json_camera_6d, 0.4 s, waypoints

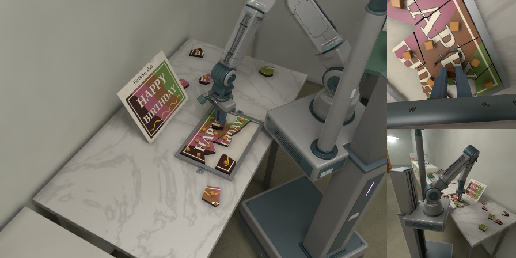R 103 -37 1501, 0 68 73, -57 -60 56, 12. Base. Camera 1124, 0 -68 -73
{"arm": {"position": [0.103, -0.037, 1.501], "rotation": [-0.819, 0.420, -0.392, -0.574, -0.600, 0.557], "gripper": 0.012}, "base": [0.000, 0.000, 0.000]}

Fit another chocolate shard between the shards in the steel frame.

{"arm": {"position": [0.103, -0.032, 1.507], "rotation": [-0.824, 0.413, -0.388, -0.567, -0.604, 0.561], "gripper": 0.011}, "base": [0.000, 0.000, 0.000]}
